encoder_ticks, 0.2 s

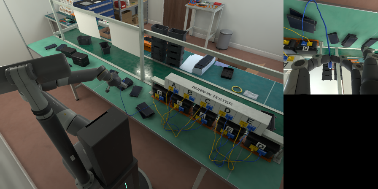R joints -24 62 -101 132 -80 -53 68, 324 -451 1009, 10 -63 -77, 99 11 4, 0, tips 0 -13 158, 30 100 174, 0 8 161, -30 106 171. Torso joints 704. Base. Camera -519 213 1868, 51 -53 -68, -74 -67 -3
1773,2751,896,3553,1138,1443,2827,0,0,-13,158,30,100,174,0,8,161,-30,106,171,704,0,0,2048

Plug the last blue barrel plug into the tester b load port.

1753,2745,802,3566,1104,1428,2818,0,0,-5,153,30,101,173,0,-7,152,-30,112,168,704,0,0,2048
